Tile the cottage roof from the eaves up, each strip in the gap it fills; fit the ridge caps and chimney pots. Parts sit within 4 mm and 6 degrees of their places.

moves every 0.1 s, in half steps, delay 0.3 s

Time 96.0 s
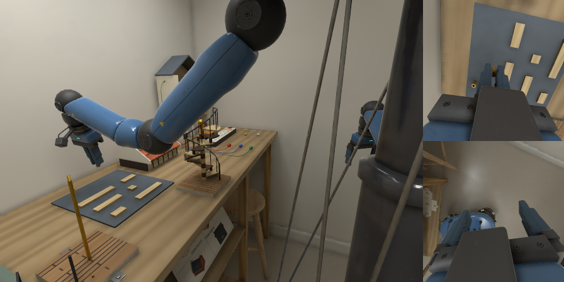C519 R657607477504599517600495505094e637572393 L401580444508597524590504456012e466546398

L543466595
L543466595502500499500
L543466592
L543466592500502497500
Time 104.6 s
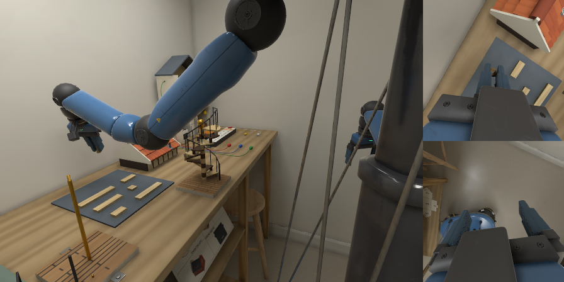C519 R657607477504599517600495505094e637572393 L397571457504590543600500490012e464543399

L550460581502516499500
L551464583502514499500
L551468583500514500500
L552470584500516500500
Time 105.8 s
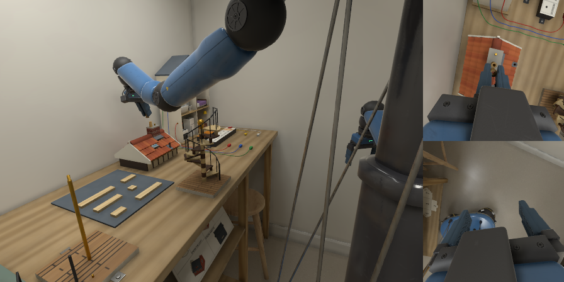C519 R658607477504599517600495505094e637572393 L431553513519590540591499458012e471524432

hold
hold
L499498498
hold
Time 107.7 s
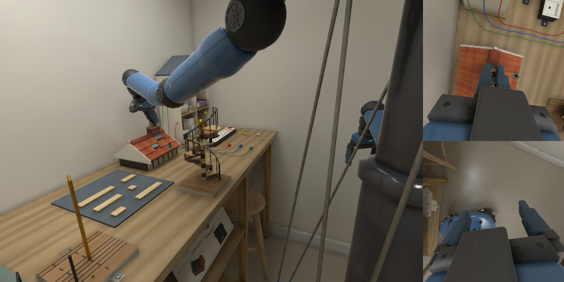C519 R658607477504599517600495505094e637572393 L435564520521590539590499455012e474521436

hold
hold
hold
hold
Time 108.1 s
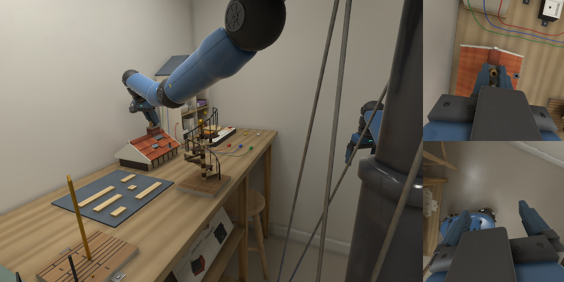C519 R657607477504599517600495505094e637572393 L434565520521590539590499455019e474522436

L500478500
L500456500500500500540
L503438497501500502540
L510428494500500500540
L529432485500500500540
L547444478500500500540
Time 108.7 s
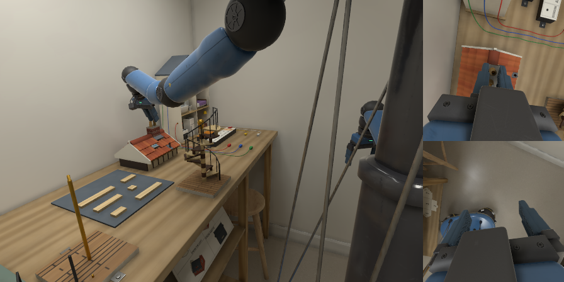C519 R657607477504599517600495505094e637572393 L434560520520590539590499455019e473520436

L548462476499500498540
L538474480499500498540
L521488487500502500531
hold
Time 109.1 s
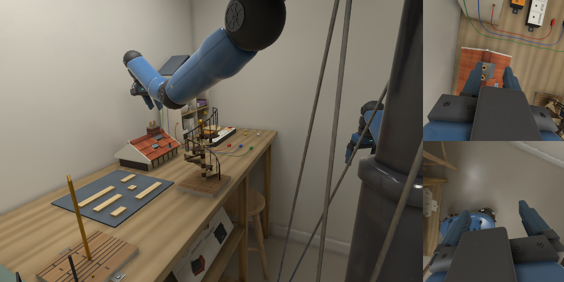C519 R657607477504599517600495505094e637572393 L440545517520590540590500456049e475523436

L500500500499500498500
L500500500
hold
hold
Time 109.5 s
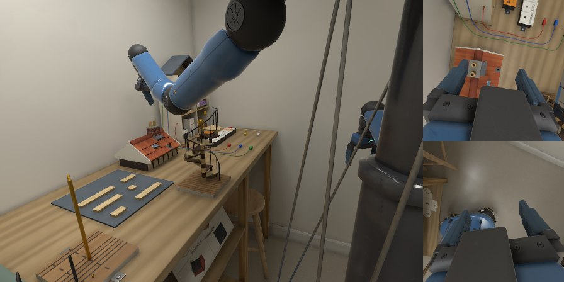C519 R658607477504599517600495505094e637572393 L446542514520590540589500455094e477527435

hold
hold
hold
hold
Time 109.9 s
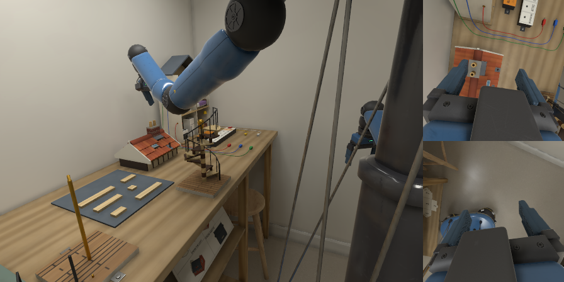C519 R657607477504599517600495505094e637572393 L446542514520590539590499455094e477527435

hold
hold
hold
hold
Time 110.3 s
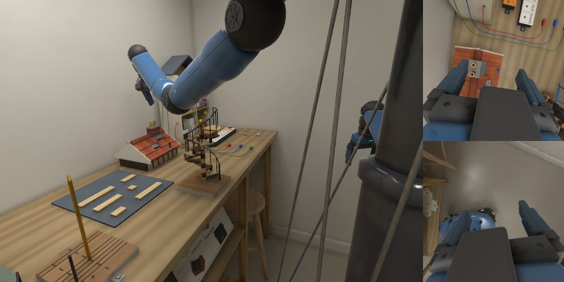C519 R657607477504599517600495505094e637572393 L446542514520590539590499455094e477527435

done
